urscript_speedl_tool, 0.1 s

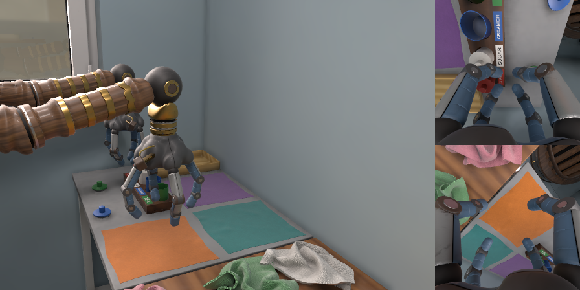R -112 402 799, 0 100 0, -46 0 89, 110, tips 0 -65 179, 65 0 178, 0 65 178, -64 0 179. L -306 441 1235, 0 100 0, -30 0 -95, 35, tips 0 27 178, 27 0 179, 0 -28 179, -27 0 178. Base. Camera 1341, 1 30 96, 100 -3 0

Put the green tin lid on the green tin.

speedl(in_tool([0.000, 0.000, 0.000, 0.00, 0.00, 0.00]), a=5) # right
rq_move(111) # right
set_thumb([0.000, 0.000, 0.000]) # right
set_index([0.000, 0.000, 0.000]) # right
set_middle([0.000, 0.000, 0.000]) # right
set_ring([0.000, 0.000, 0.000]) # right
speedl(in_tool([-0.106, 0.042, 0.032, 0.00, 0.00, 0.00]), a=5) # left
rq_move(209) # left
set_thumb([0.000, 0.000, 0.000]) # left
set_index([0.000, 0.000, 0.000]) # left
set_middle([0.000, 0.000, 0.000]) # left
set_ring([0.000, 0.000, 0.000]) # left
set_base([0.000, 0.000, 0.00])
